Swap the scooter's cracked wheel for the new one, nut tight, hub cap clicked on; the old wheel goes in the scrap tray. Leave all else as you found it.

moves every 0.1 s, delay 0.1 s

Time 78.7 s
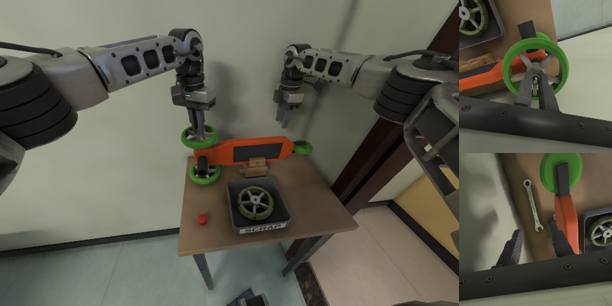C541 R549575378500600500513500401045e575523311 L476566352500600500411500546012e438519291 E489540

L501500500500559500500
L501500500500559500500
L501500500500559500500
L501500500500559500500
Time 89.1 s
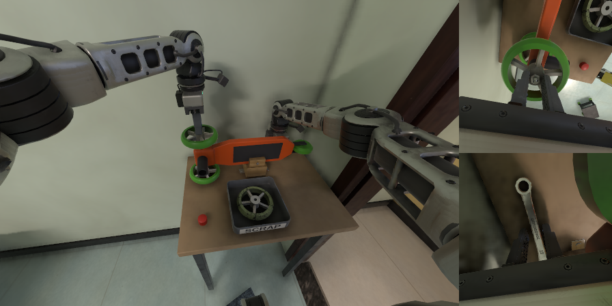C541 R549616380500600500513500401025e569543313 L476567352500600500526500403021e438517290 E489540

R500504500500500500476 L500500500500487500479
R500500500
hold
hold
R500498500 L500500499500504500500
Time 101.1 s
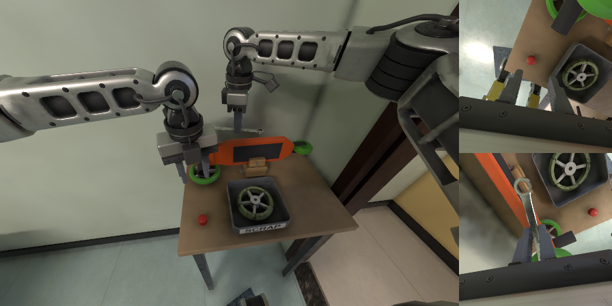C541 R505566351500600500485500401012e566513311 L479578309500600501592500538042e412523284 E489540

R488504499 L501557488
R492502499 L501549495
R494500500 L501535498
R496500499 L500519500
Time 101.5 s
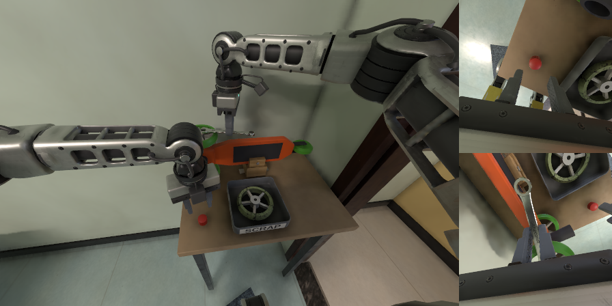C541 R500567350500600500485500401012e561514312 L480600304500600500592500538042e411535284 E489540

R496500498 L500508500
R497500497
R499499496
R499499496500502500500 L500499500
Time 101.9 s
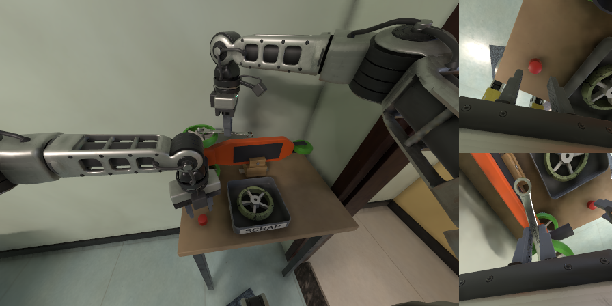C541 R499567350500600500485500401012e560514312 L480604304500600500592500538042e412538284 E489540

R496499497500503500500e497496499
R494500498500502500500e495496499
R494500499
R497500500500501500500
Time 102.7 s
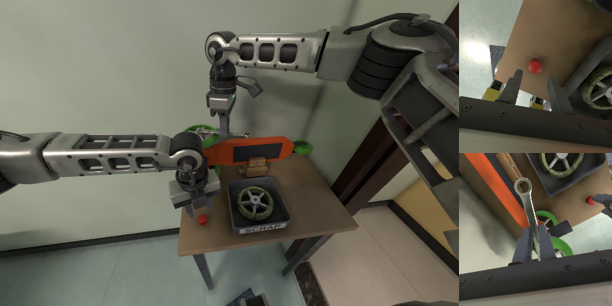C541 R497567348500600500480500402012e558512311 L480604304500600500592500538042e411538284 E489540

R498500493500512500500 L500524500
R497500491500514500500 L499525501
R496500490500516500500 L500523501
R496500490500516500500 L500519500
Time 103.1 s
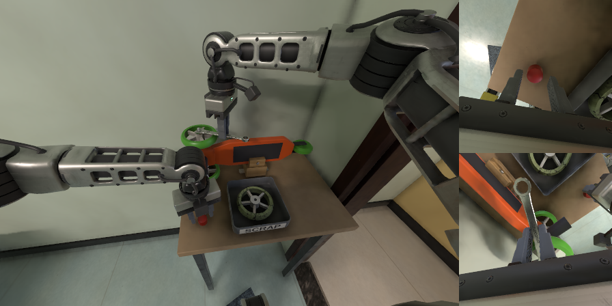C541 R496567345500600500464500407012e559511311 L480614305500600500592500539042e412543284 E489540

R496500491500515500500 L500511500
R496500492500513500500 L500503500500500500460
R496500494500510501500 L500500499500500500460
R497500495500508501500 L500500499500500500467
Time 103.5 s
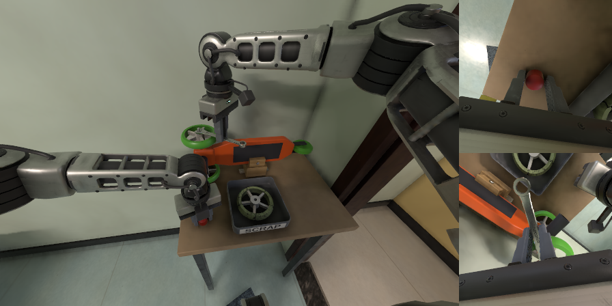C541 R494567342500600501448501414013e559510311 L480617305500600500592500539027e413546284 E489540

R497500495499507500500
R496500494498506500500
hold
hold
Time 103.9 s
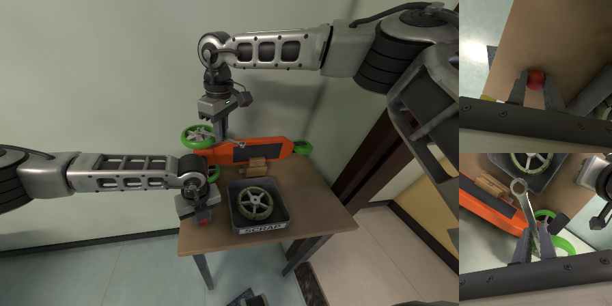C541 R494567342501600501444501417014e559510310 L480617304500600500592500539027e412546284 E489540

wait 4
L499500499
hold
hold
hold
R499500498498498501500 L499488499
R502499500498493501500 L499475499
R509497499499495501500 L500461500
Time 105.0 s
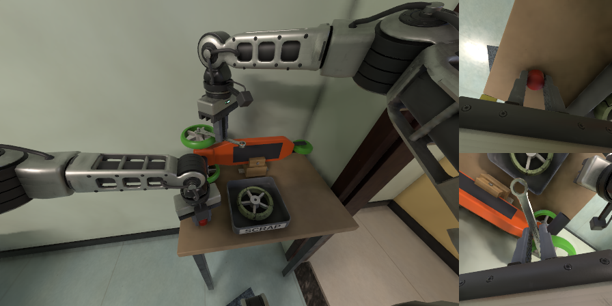C541 R494567342500600501446501416013e559510310 L479616304500600500592500539027e412545284 E489540

R519493497500498500500 L500451501
R531486498 L500442502
R539482504 L500437503e499464499
R544488517 L499436506
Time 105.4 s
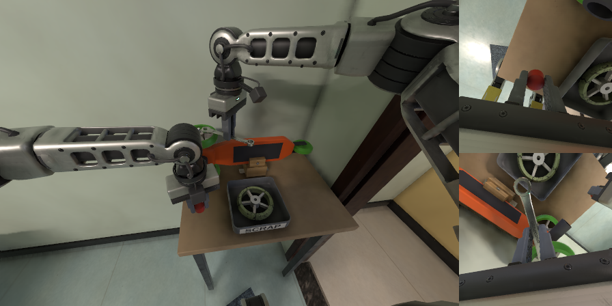C541 R502564341500600500450500413012e566509310 L479596305500600500592500539027e410534284 E489540

R546496530500499500500e523503495 L499438511
R546501537500498500500e517505497 L495445520
R543503538500496500500e511507499 L490454528
R530509537500489499500 L484466539
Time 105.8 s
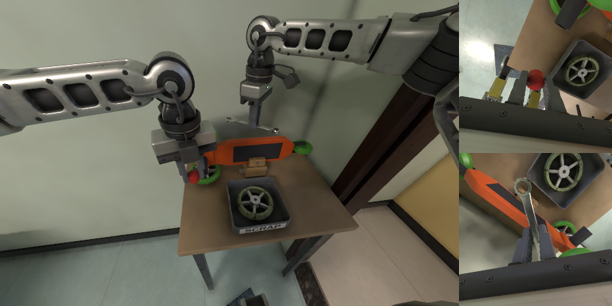C541 R521561352499600500451500413012e577510307 L478569310500600500592500539027e411520283 E489540

R513515536500480499500 L479477549
R493523534500469500500 L475484554
R479527532501463500500 L475488553
R477523524501467500500 L480491543
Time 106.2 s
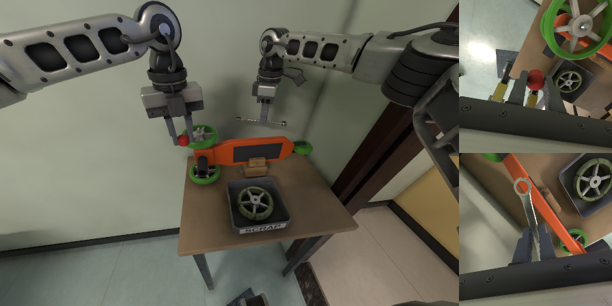C541 R528567368500600499477499403012e571516311 L470557329500600499592500539027e415516284 E489540

R482516516501476500500 L486495530
R490508508501487500500 L493497515
hold
hold
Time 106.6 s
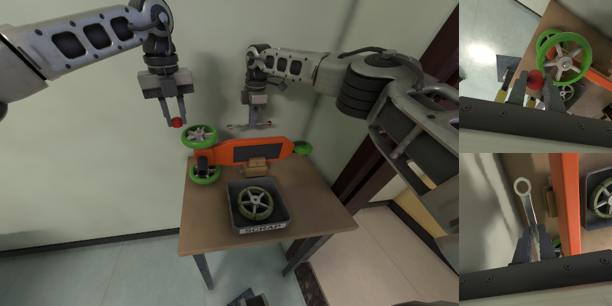C541 R521575375500600500513500401012e558522314 L464555342500600500592500539027e421516286 E489540

hold
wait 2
L501501501
hold
hold
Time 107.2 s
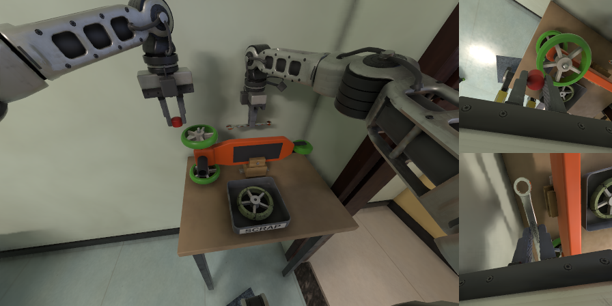C541 R521575375500600500514500401012e558522314 L464555343500600500592500539027e421516286 E489540

hold
R495511500 L509501507
R489525499 L518503514
R484541499 L526507520
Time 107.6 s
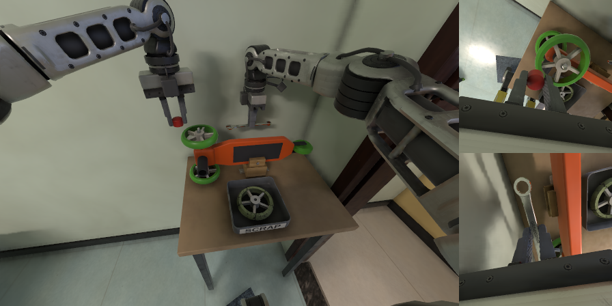C541 R520576375500600500514500401012e558523314 L465555344500600500592500539027e424516287 E489540

R482551500 L528510522
R487556500500500501500 L520515516
R495555500 L509520507
R499549500 L501519502
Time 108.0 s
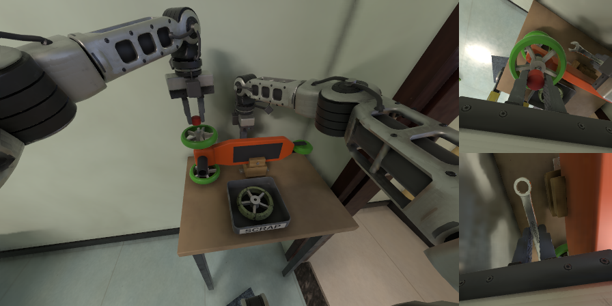C541 R513597375500600500514500401012e552533315 L475559352500600500592500539027e440518291 E489540

R500542500 L500516500
R500532500 L499512499
R500522500 L500509500
R500511500 L500509500500500499500
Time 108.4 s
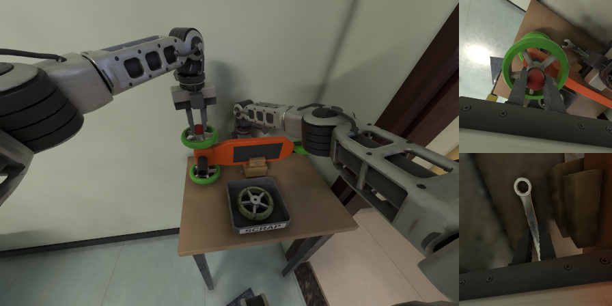C541 R513615375500600500514500401012e548544314 L476566352500600500592500539027e438521291 E489540

R500505500500500500515 L500512500
R500501501
hold
hold
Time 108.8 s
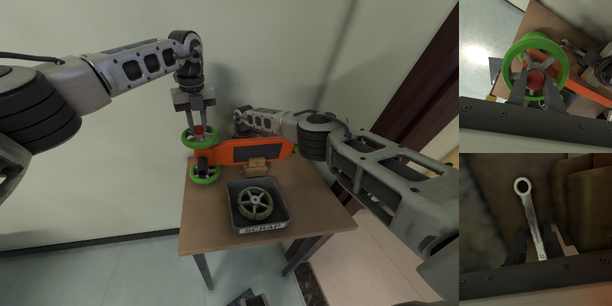C541 R513618375500600500514500401027e547546314 L476567352501600501592499539027e437522292 E489540

hold
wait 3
R500501502
hold
hold
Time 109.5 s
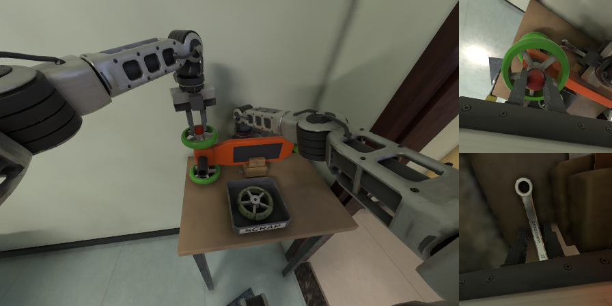C541 R513618376499600500514500401027e546546314 L476567352500600501592499539027e437522292 E489540

hold
R499490501 L501506500
R499476501 L501502500
R500459501 L501501500
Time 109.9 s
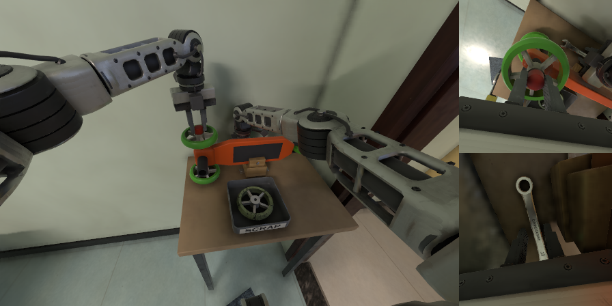C541 R513615375500600500514500401027e547545314 L476567352500600500592500539027e438522291 E489540

R501447500 L501501500500500500540
R501438500 L501501500500500500540
R501437500 L501500500500500500535
R507439498
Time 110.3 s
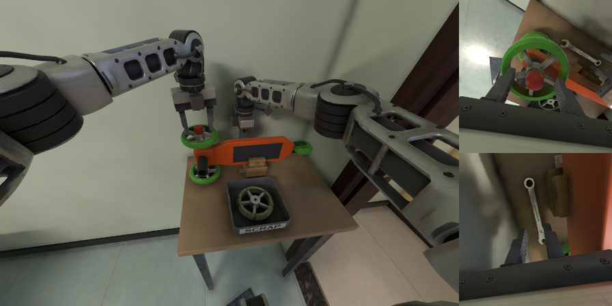C541 R513592375499600500514500401027e552533315 L476567352500600500592500539070e438522291 E489540

R515443493499500499540e516466495
R526450484499500500540 L500500500
R533458473500500500537 L499499500
R534464464 L500491500
